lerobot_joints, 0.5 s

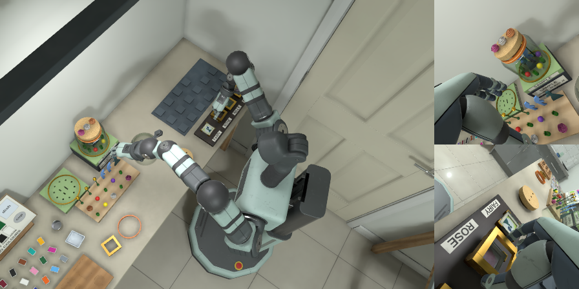R joints 130 25 -57 119 -66 -28 -109, 295 -372 51, -1 0 -100, 30 96 -1, 36, tips 11 7 104, 13 74 105, 6 38 52, -8 36 47. L joints 152 -5 32 93 29 -23 7, 561 37 266, 0 0 -100, -100 0 0, 81, tips 13 10 103, 18 -89 104, 3 -89 105, -11 -90 102. Torso joints 702. Base. Camera 278 449 1526, -1 -41 -91, -95 -28 14
{"right_j1.pos": 130.1, "right_j2.pos": 24.8, "right_j3.pos": -57.4, "right_j4.pos": 118.7, "right_j5.pos": -65.8, "right_j6.pos": -28.1, "right_j7.pos": -109.0, "right_grip.pos": 45, "right_thumb_x.pos": 11.4, "right_thumb_y.pos": 6.7, "right_thumb_z.pos": 104.2, "right_index_x.pos": 12.9, "right_index_y.pos": 73.8, "right_index_z.pos": 105.3, "right_middle_x.pos": 5.5, "right_middle_y.pos": 37.7, "right_middle_z.pos": 52.5, "right_ring_x.pos": -8.3, "right_ring_y.pos": 35.8, "right_ring_z.pos": 46.9, "left_j1.pos": 152.2, "left_j2.pos": -4.8, "left_j3.pos": 31.9, "left_j4.pos": 92.9, "left_j5.pos": 29.0, "left_j6.pos": -22.6, "left_j7.pos": 6.8, "left_grip.pos": 100, "left_thumb_x.pos": 12.6, "left_thumb_y.pos": 10.3, "left_thumb_z.pos": 103.3, "left_index_x.pos": 17.8, "left_index_y.pos": -89.0, "left_index_z.pos": 104.3, "left_middle_x.pos": 3.4, "left_middle_y.pos": -89.5, "left_middle_z.pos": 105.3, "left_ring_x.pos": -10.6, "left_ring_y.pos": -90.1, "left_ring_z.pos": 102.1, "t1.pos": 701.9, "forward.pos": 0.0, "left.pos": 0.0, "turn_left.pos": 0.0}

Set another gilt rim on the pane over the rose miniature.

{"right_j1.pos": 128.9, "right_j2.pos": 26.0, "right_j3.pos": -56.2, "right_j4.pos": 118.2, "right_j5.pos": -65.5, "right_j6.pos": -27.2, "right_j7.pos": -109.0, "right_grip.pos": 27, "right_thumb_x.pos": 12.4, "right_thumb_y.pos": 18.9, "right_thumb_z.pos": 104.2, "right_index_x.pos": 14.0, "right_index_y.pos": 61.6, "right_index_z.pos": 105.2, "right_middle_x.pos": 5.5, "right_middle_y.pos": 37.7, "right_middle_z.pos": 52.4, "right_ring_x.pos": -8.2, "right_ring_y.pos": 35.9, "right_ring_z.pos": 46.8, "left_j1.pos": 152.2, "left_j2.pos": -4.8, "left_j3.pos": 31.9, "left_j4.pos": 92.9, "left_j5.pos": 29.0, "left_j6.pos": -22.6, "left_j7.pos": 6.8, "left_grip.pos": 100, "left_thumb_x.pos": 12.6, "left_thumb_y.pos": 10.3, "left_thumb_z.pos": 103.3, "left_index_x.pos": 17.8, "left_index_y.pos": -89.0, "left_index_z.pos": 104.3, "left_middle_x.pos": 3.4, "left_middle_y.pos": -89.5, "left_middle_z.pos": 105.3, "left_ring_x.pos": -10.6, "left_ring_y.pos": -90.1, "left_ring_z.pos": 102.1, "t1.pos": 701.9, "forward.pos": 0.0, "left.pos": 0.0, "turn_left.pos": 0.0}
